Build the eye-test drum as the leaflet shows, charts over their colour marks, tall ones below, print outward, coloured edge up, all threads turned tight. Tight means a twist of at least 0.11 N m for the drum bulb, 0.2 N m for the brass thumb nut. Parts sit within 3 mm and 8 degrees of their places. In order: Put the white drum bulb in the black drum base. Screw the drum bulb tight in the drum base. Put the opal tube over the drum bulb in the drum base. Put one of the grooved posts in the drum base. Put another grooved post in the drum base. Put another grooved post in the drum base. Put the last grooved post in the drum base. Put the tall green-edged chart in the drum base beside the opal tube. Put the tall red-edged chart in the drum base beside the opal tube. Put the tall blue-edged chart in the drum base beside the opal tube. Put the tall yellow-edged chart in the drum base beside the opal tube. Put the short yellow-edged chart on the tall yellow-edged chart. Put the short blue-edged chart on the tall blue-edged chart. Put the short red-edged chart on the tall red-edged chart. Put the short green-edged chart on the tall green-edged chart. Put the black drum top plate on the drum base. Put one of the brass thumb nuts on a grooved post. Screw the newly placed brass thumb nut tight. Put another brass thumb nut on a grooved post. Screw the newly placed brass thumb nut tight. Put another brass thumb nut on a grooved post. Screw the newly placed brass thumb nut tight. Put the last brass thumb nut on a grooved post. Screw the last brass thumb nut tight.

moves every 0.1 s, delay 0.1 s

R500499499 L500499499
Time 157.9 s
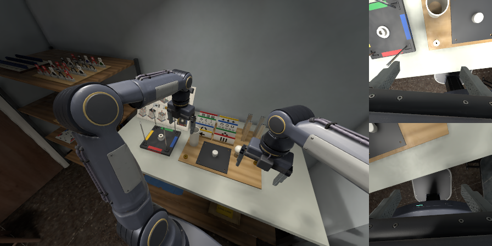C542 R560612311500600500582500443110e583541237 L496614369500600500582500443110e454540304 E535542

R500497499 L500497499
R500491499e500491500 L500491499e500491500
R500483498e500482500 L500482498e500482500
R500475498e500476500 L500474498e500476500
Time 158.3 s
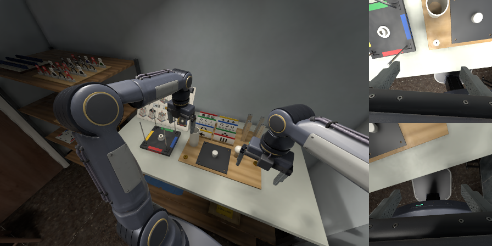C542 R560612311500600500582500443110e583542237 L496614369500600500582500443110e454541304 E535542

R500471498e500477499 L500471498e500477500
R500472499e500478500 L500472499e500478500
R500476499e500479500 L500476499e500478500
R500479499e500479501 L500478499e501479501
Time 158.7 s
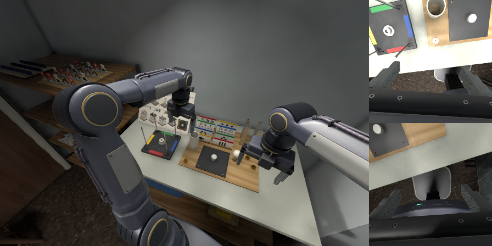C542 R560610310500600500582500443110e583542236 L496612369500600500582500443110e454541304 E535542

R500480499e500479501 L500480499e501479501
R500483499e501479501 L500483499e501479501
R500490499e501484501 L500489498e501484502
hold
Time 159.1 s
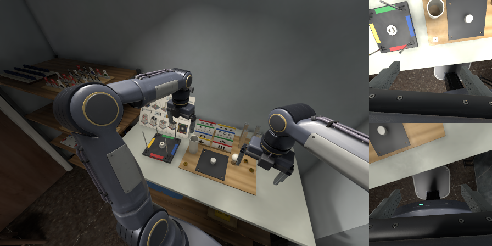C542 R560611311500600500582500443110e583542236 L496614369500600500582500443110e454541304 E535542

hold
hold
R500498498 L500499499
hold
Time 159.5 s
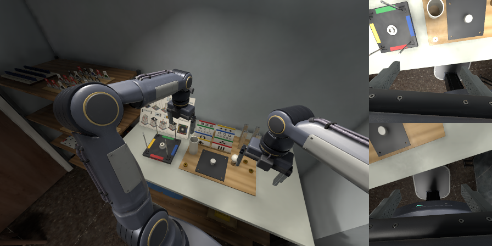C542 R560612311500600500582500443110e583541237 L496614369500600499582500443110e454540304 E535542

B500502505
B502508517
B503516533
B504524549
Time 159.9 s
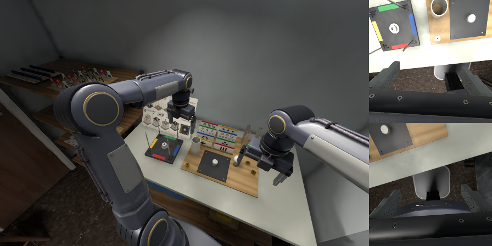C542 R560612311500600500582500443110e583541236 L495614369500600500582500443110e455540305 E535542

B505530562
B506533569
B506534573
B505534572
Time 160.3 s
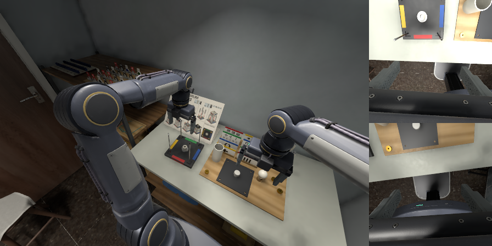C542 R560612310500600500582500443110e584541233 L496614369500600500583500443110e457540304 E535542

B505531567
B504526554
B503519541
B502511523
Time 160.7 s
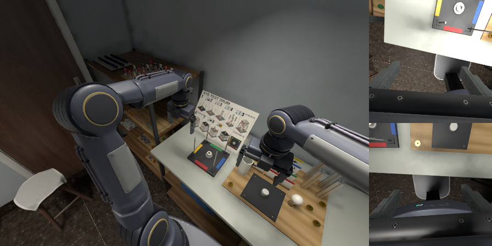C542 R560612310500600499582500443110e584541234 L496614369500600499583499444110e457540303 E535542

L502498497 B502505512
B504506515
B508511529
B512518545
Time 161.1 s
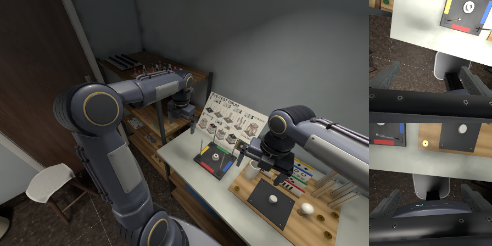C542 R560612311500600500582500443110e582541236 L496614369500600500582500443110e455540305 E535542

B516524559
B518527567
B519529571
R499499498 B518529571
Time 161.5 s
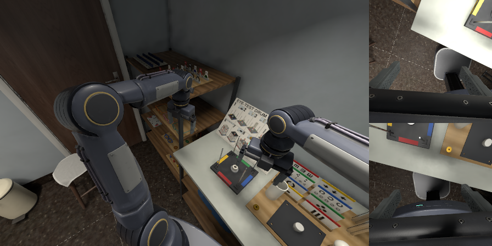C542 R560612311500600500582500443110e583541233 L496614369500600499583500443110e457540304 E535542

B517527566
B515523557
B512517544
B507511528
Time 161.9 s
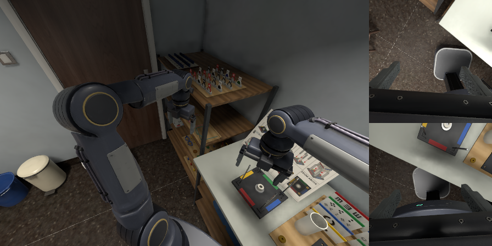C542 R560612310500600499582500443110e583541234 L496614369500600499582499443110e456540303 E535542

B503505513
hold
hold
hold
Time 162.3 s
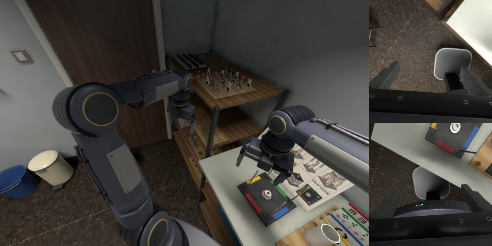C542 R560612310500600500582500443110e583541236 L496614369500600500582500443110e454540304 E535542

hold
hold
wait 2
E492501
E471504
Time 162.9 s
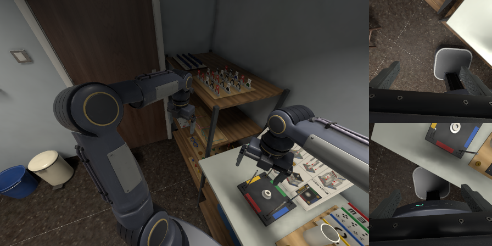C542 R560612311500600500582500443110e583541237 L496614369500600500583500444110e454540304 E535542

E440508
E406512
E376516
E354519
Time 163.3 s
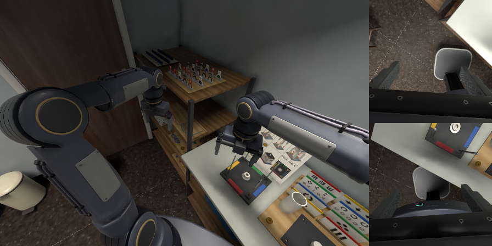C544 R538611323500600500594500465110e578540257 L461614364500600500594500466110e437540291 E520544

E342521
E341522
E351520
E371517
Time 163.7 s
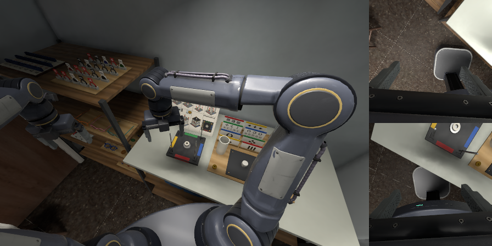C549 R474610328500600500596500529110e546538300 L388612314500600500596500529110e413538242 E483549

E399513
E435509
hold
hold
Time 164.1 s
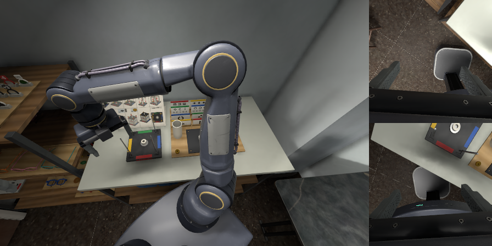C552 R437609310500600500576500565110e514537313 L364611263500600500576500565110e416537206 E459552

hold
hold
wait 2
R501493500500500500460
R501486500500500500460
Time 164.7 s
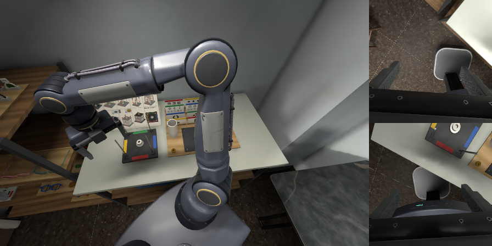C553 R434609309500600500574500567110e511537314 L363611259500600500574500568110e417537204 E458552

R501484499500500500460
R502486499500500500461
R502491499
hold
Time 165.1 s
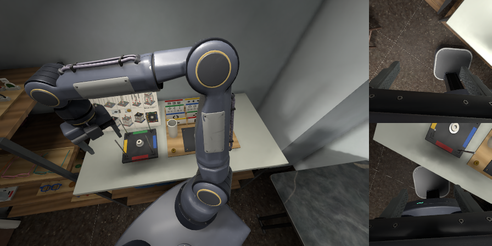C553 R434603309501600500574500567076e512537313 L363611259500600500574500568110e417537204 E458552

hold
R501500500
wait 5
R502499499
hold
hold
hold
hold
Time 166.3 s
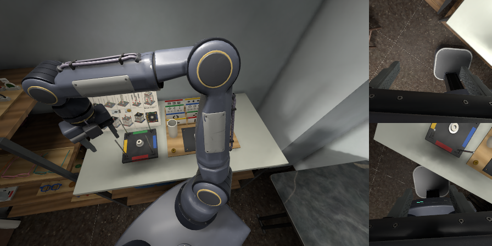C553 R435602308501600500574500567066e512537313 L363611259500600500574500568110e417537204 E458552

R502501502500502500500
R503504506499506499500
R505508510497511498500
R506512514496516497500
R508516519496521496500e496501501
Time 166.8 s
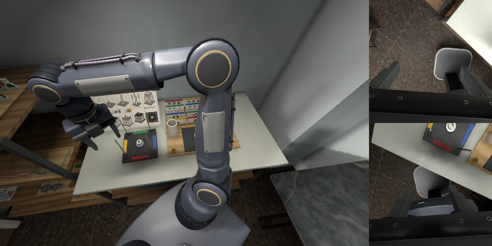C553 R435604311502600498579500561066e512537314 L363611259500600500574500568110e417537204 E458552

R511519523495525495500e495501501
R514522526495529494500e495502502
R516524530494533493500e494503505
R519526532494537492500e493503505
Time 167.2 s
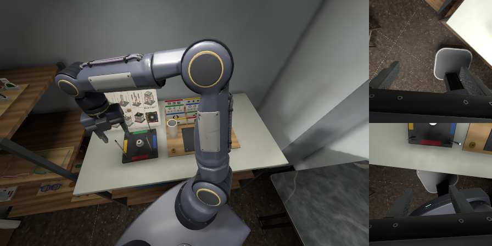C553 R439612320507599490595496531066e511538315 L363611259500600500574500568110e417537204 E458552

R523528535494542491500e493503506
R528529536495545490500e494504506
R531529538496548489500e493505506
R535528538497549488500e493505507
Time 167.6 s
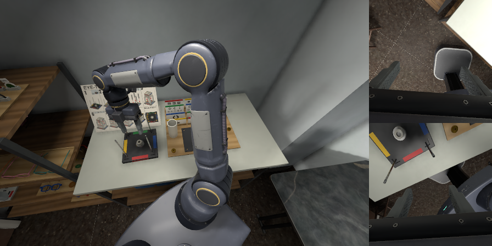C553 R448623334510597476595484474066e509539317 L363611259500600500574500568110e417537204 E458552

R539527539497551488500e493505507
R543525539498553488500e493505507
R547523539499554487500e493505507
R551521538500555486500e493505508
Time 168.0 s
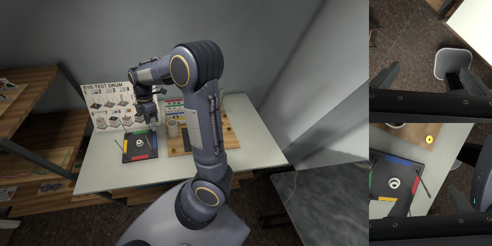C553 R463635350505594466551468420066e506541319 L363611259500600500574500568110e417537204 E458552

R555520537501556486500e493506508
R558516535502555487500e494506508
R560512531503553487500e495506507
R560508528504551487500e495506507
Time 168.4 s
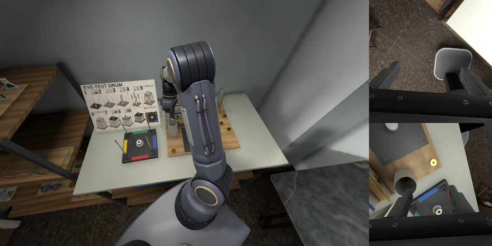C553 R485643365495594466471466410066e503543323 L363611259500600500574500568110e417537204 E458552

R562504525505550487500e494506507
R562501522506548489500e494505507
R560498518506545490500e495505506
R557495515506542490500e496506506
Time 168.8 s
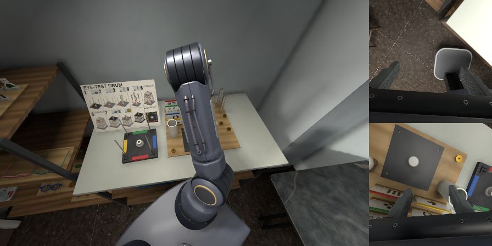C553 R509645376491597477415481452066e501546325 L363611259500600500574500568110e417537204 E458552

R553493511506538491500e496506505
R548491508507533492500e496504505
R543491505506528493500e496504504
R536490503506524495500e497504504
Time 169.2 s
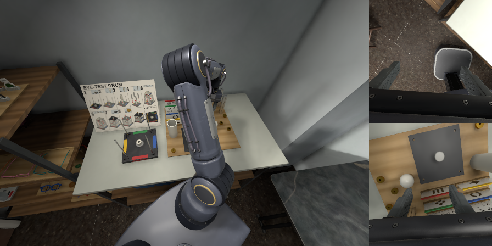C553 R531643382494599490400494504066e500547328 L363611259500600500574500568110e417537204 E458552

R530491502505519496500
R523492501504515496500
R516495500503510497500
R509497500502505499500
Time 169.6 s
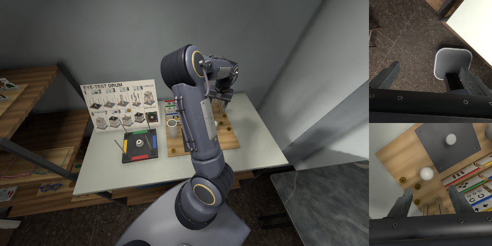C553 R544639383499600499406499533066e499548329 L363611259500600500574500568110e416537204 E458552

hold
hold
hold
hold
hold
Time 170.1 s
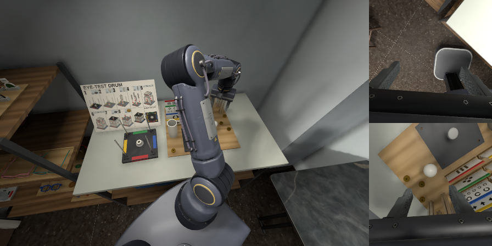C553 R546639383500600500407500537066e500548329 L363611259500600500574500568110e417537204 E458552

R499499498
hold
hold
hold
R501515499500501499500
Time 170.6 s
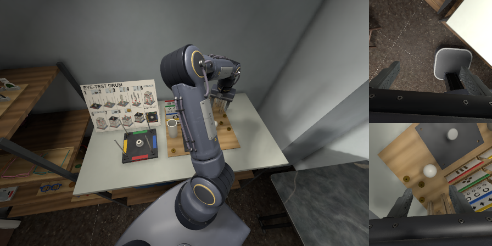C553 R546638383500600500407500537066e500548329 L363611259500600500574500568110e417537204 E458552

R501529499
R501535499
R501529500500500500500
R500518499
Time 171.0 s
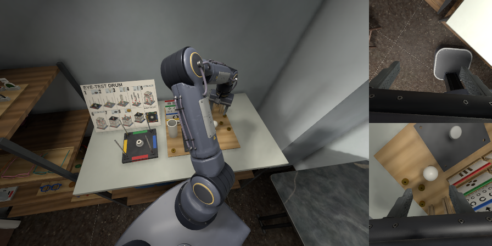C553 R546648383501600500407501538066e499552333 L363611259500600500574500568110e417537204 E458552

R500506499
hold
hold
R501509499
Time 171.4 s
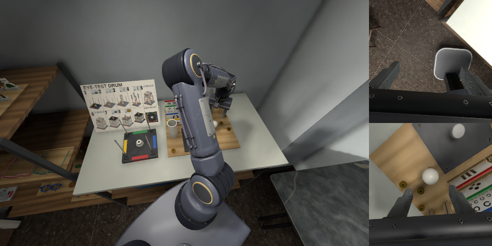C553 R546653383501600500407501538066e499553335 L363611259500600500574500568110e417537204 E458552

R501520499
R501531499
R500535499
R500537498
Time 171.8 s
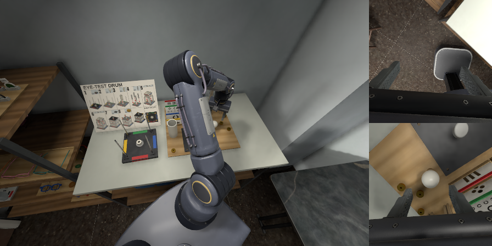C553 R546660383501600500407501538066e500557339 L363611259500600500574500568110e417537204 E458552

R500535498
R500529498
R500520499500500500470
R500512499
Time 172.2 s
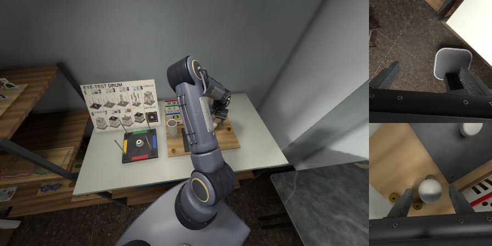C553 R546674383501600500407501538066e501564345 L363611259500600500574500568110e417537204 E458552

R500505499
hold
hold
hold
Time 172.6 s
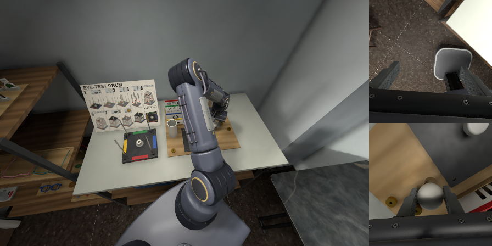C553 R546678383501600499407501538044e501566347 L363611259500600500574500568110e417537204 E458552

hold
hold
R501486499500500500490
R501471499
R500458499
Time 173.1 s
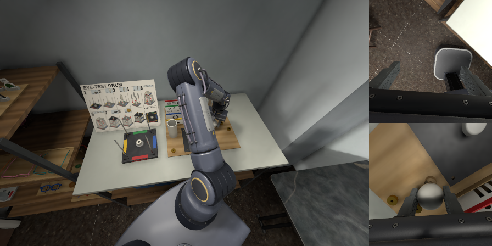C553 R546674383501600500407501538043e501565346 L363611259500600500574500568110e417537204 E458552

R497453498500499500500e492478477
R483454495500491500500e488475470
R467459491500482500500e485473463
R453466487500471500500
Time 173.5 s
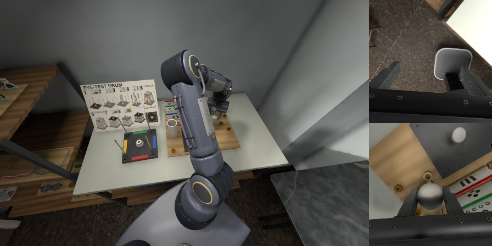C553 R541656382501600500405501530043e498555336 L363611259500600500574500568110e416537204 E458552

R446474485499464500500
R442481485499459500500
R440485484499456500500
R440490484499456500500
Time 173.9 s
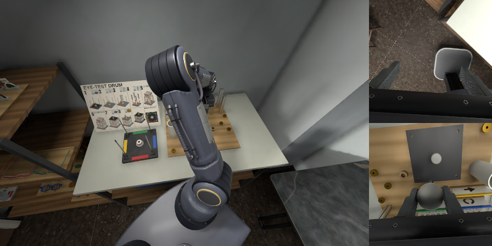C553 R519646376501600500402501479043e493544318 L363611259500600500574500568110e417537204 E458552

R439493484500455500500
R440496484500455501500
R440498484499456501500
R439499485499456501500
